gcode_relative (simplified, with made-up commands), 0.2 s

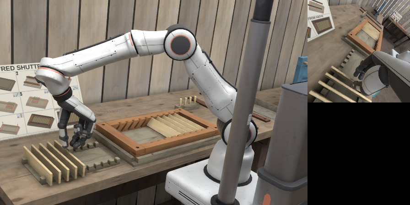R 462 403 88, 0 17 -99, -1 -99 -17, 13, tips 21 49 177, 33 83 178, 8 84 178, -14 57 94, -31 56 85. Base. Camera -679 1062 725, 70 -63 -33, -64 -76 11

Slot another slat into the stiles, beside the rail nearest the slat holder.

G91 G1 X0.6 Y0.7 Z-6.8 A0.0 B0.0 C0.0 S12.6
